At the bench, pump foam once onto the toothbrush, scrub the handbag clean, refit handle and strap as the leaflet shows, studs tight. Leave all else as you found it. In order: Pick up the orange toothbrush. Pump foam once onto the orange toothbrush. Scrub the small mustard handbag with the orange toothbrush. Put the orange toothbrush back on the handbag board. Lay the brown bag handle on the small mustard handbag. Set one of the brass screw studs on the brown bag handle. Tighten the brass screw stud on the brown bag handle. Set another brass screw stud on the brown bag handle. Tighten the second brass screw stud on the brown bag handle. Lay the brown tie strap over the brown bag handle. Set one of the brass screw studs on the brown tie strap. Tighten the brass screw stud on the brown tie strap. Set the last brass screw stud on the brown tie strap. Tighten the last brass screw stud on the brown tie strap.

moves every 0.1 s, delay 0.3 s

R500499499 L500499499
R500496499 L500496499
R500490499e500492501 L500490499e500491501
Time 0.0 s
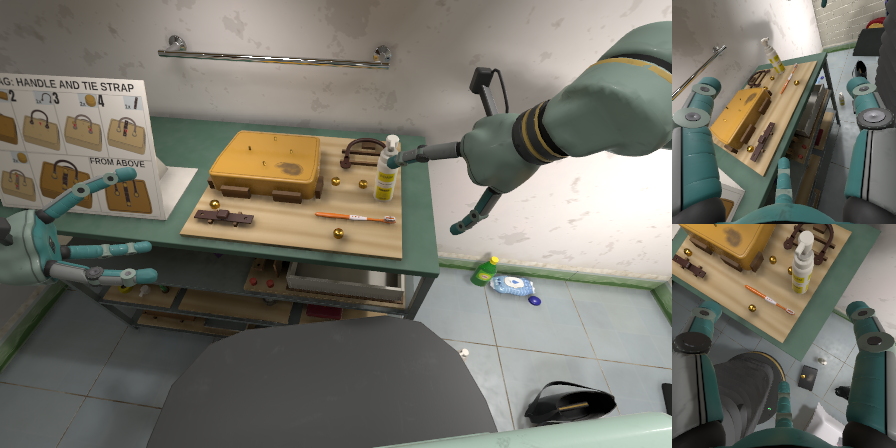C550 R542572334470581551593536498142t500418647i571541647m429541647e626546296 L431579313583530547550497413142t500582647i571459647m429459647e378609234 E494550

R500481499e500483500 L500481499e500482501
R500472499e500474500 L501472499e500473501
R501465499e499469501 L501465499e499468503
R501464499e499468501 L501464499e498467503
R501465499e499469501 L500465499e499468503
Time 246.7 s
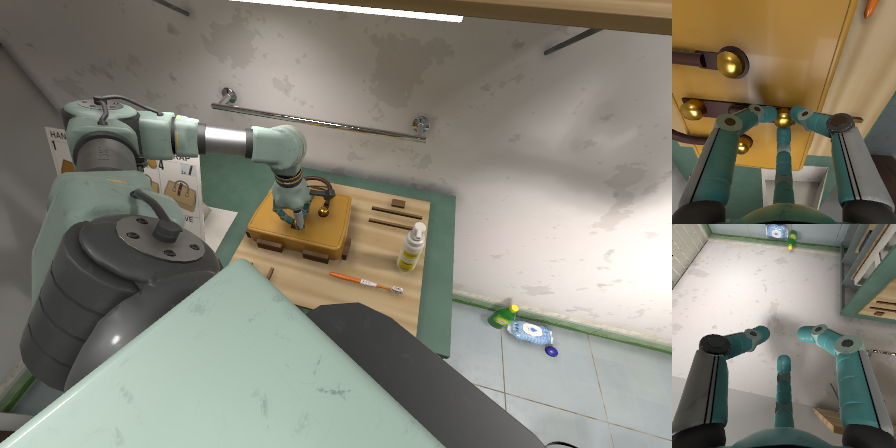C553 R629568267531579553424487564037t500473647i523513646m477513646e629556178 L473651369500600500524500403018t500517647i515491646m486491646e409569348 E542553

L499498500500582500500i492507495m510504495
L499498499500582500500
L499498499501581500500
L499498499500581500500
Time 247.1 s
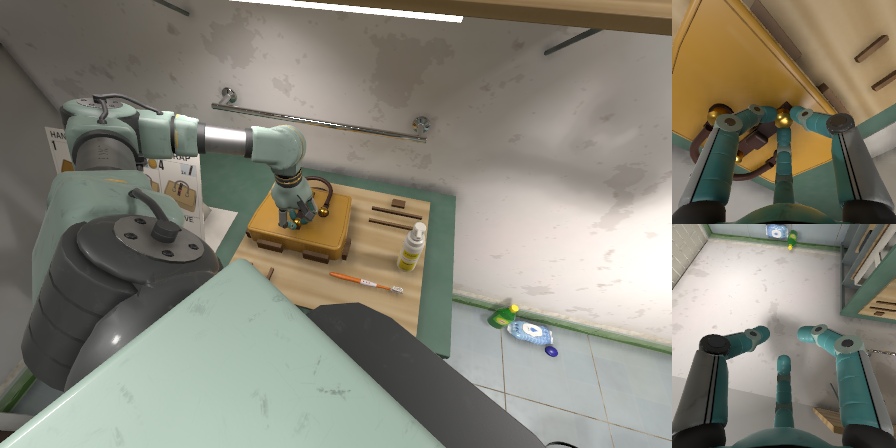C553 R633569264530579554423487563037t500473647i523513646m477513646e633557174 L475652364500600500441500419018t500517647i515491646m485492646e412569342 E542553

L499498499500581500500
L499498499500581500500
L499498499500581500500
L499498499500581500500
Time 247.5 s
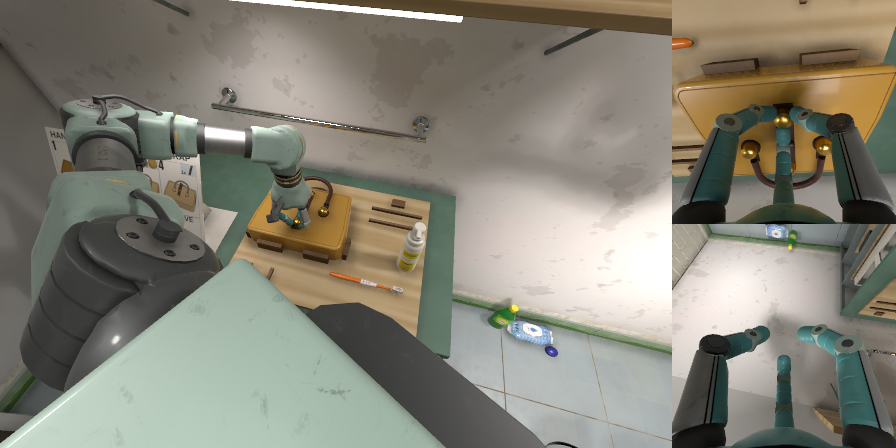C553 R633569264530579553423487563037t500473647i523513646m477513646e633557174 L475652365500600500400500505018t500516646i515491646m486491646e412570342 E542553

L499498499500582500500
L499498499500582500500
L500498499500582500500
L500498499500581500500
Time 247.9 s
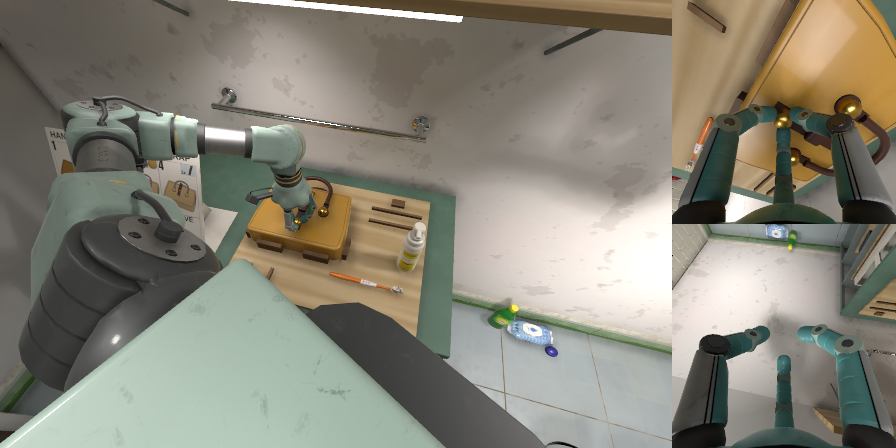C553 R633569264530579554423487563037t500473647i523513646m477513646e633557174 L475652365500600500432500573018t500516646i515491646m485491646e412570341 E542553

L500498499500581500500
L500498499500581500500
L500499499500581500500
L499499499500582500500t500493497i492508495m513502495
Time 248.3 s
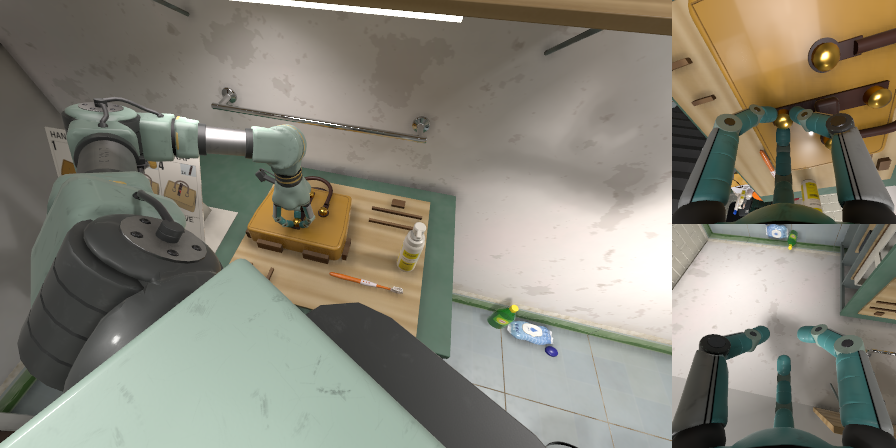C553 R633569264530579554423487563037t500473647i523513646m477513646e633557174 L475652365500600500524500597018t500516646i514491646m485490647e412571341 E542553

L498499499500569500500i491508495m515498495
L498498499500545500500t500495498i491508495m517494495
hold
Li489511493m514495496
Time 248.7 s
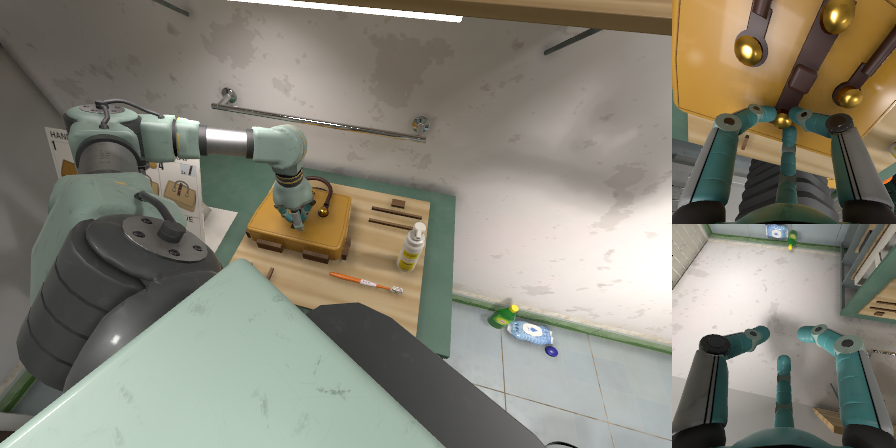C553 R633569264530579554423487563037t500473647i523513646m477513646e633557174 L475652365500600500590500544017t500515646i516491646m483498646e412572341 E542553

Li489506495
hold
Lt500496498i491503496m509498497
L498499500500500500500t500499499i497501499m503499499
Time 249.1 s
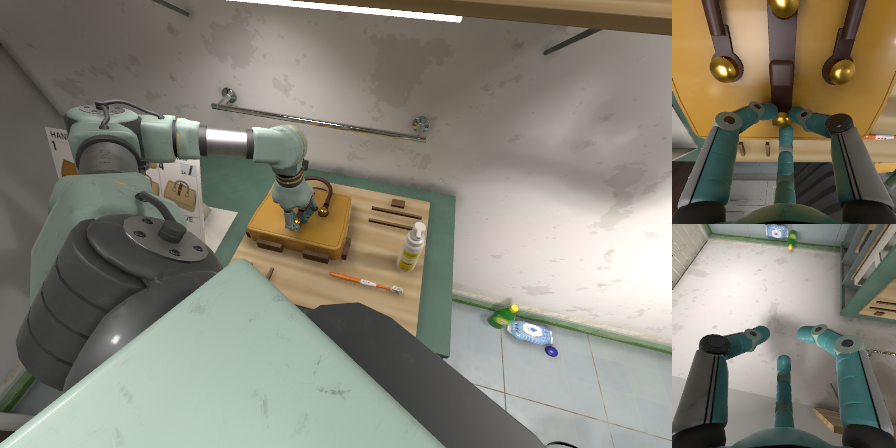C553 R633569264530579554423487563037t500473647i523513646m477513646e633557174 L475652364500600499596500527017t500515646i517493646m485494646e412572341 E542553

L498499500500499500500t500501500i501500500m499500500
L498497500500492500500t500502500i502499500m498499500
L498494500500481500500t500503500i503498500m498498500
L498493500501462500500m498498500
L499495500501445500500i501500500m499498500
L499497500500432500500t500502500i499500500
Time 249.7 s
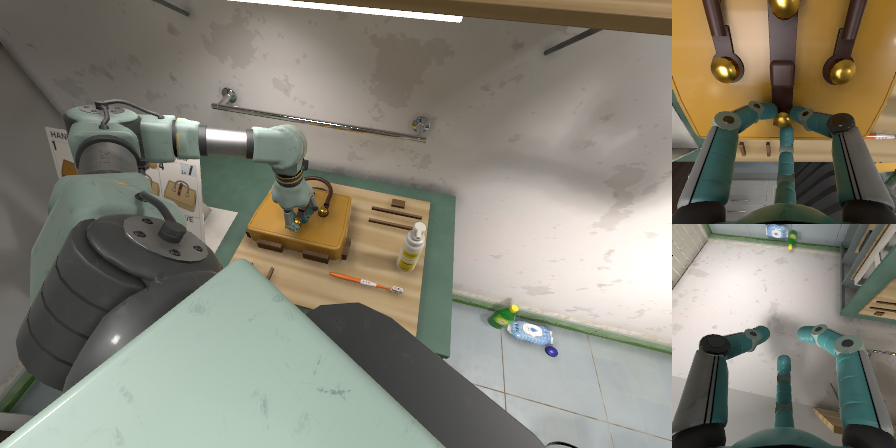C553 R633569264530579554423487563037t500473647i523513646m477513646e633558174 L475652365500600499596500530022t500518647i519493646m482494647e412571341 E542553

L500498499500426500500i499499500m500498500
L500498499500424500500i499498500m500498500
L500499499500423500500i499498500m500498500
L499499499500423500500
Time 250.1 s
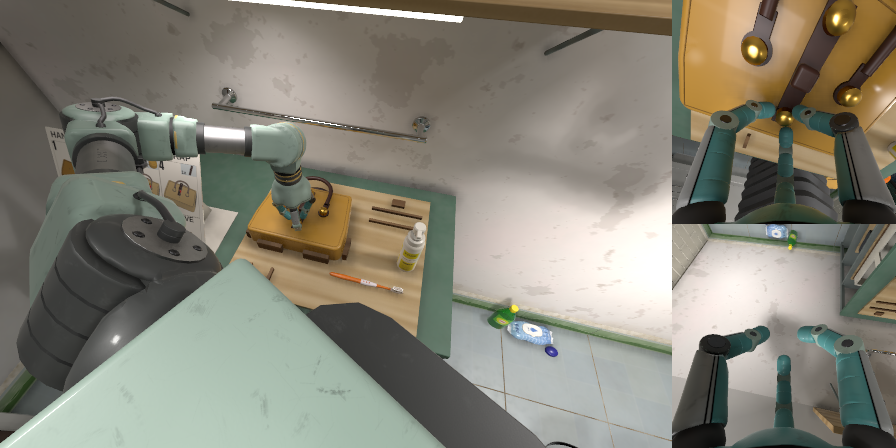C553 R633569264530579554423487563037t500473647i523513646m477513646e633558174 L475651365500600500564500577025t500520647i520492646m481492647e412571341 E542553

L499499499500423500500
L499499499500423500500
L500499498500423500500
L500499498500423500500
